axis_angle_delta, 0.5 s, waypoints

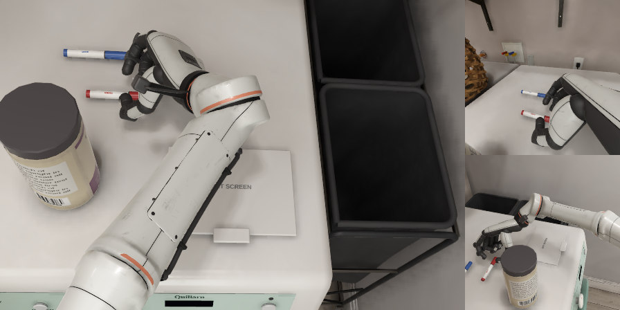R 860 -115 41, 2 61 -79, 100 6 7, 21, tips 24 36 155, 24 97 157, 9 62 106, -14 57 94, -30 55 85. Camera 368 -253 779, 45 -7 -89, 4 -99 10

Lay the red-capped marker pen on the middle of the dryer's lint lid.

position: 0.2 0.0 -0.2; rotation: -0.09 -0.63 -0.77 0.6; gripper: 2.2; thumb: 0.0 0.0 0.0; index: 0.0 0.0 0.0; middle: 0.0 0.0 0.0; ring: 0.0 0.0 0.0; little: 0.0 0.0 0.0
